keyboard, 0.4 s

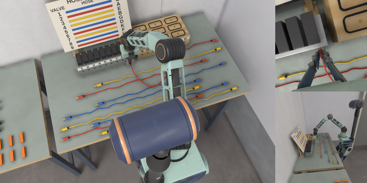R -89 1240 844, -6 98 17, 95 0 31, 14. Base. Camera 1295, -3 89 45, 100 3 0

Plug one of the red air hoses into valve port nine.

> a4 w13 x14
